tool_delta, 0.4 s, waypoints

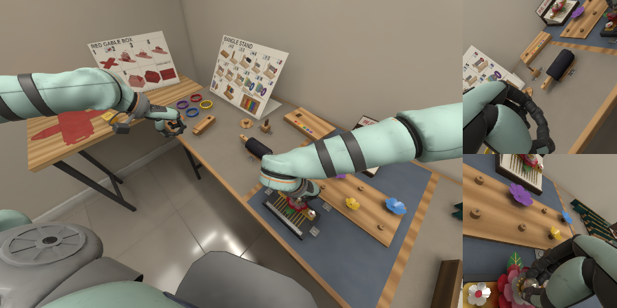R 181 459 186, 0 100 1, 100 0 0, 10, tips 12 27 104, 20 48 106, 6 51 105. L -187 327 340, 0 100 0, -86 0 -51, 0, tips 15 -33 90, 17 -42 91, 6 -37 57. Base. Camera 1319, -4 78 62, 100 6 0

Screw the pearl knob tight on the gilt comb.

R500500500499500600490t502511496i499495498m500495498 L500500500t501498500i500502498m500500500 B500500500
